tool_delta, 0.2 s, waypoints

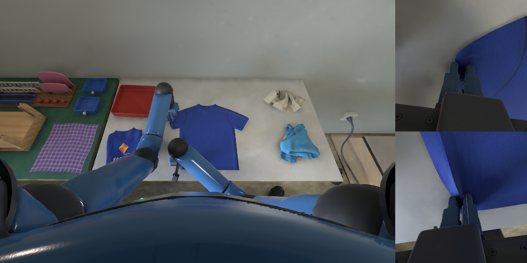R -69 770 222, 1 100 0, 100 -1 -1, 9. L -146 769 493, 0 100 1, 98 0 -19, 11. Base. Camera 784, 0 88 47, 100 0 0

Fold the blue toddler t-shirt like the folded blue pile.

R500503503500500500498 L501502502500500500497 B500500500
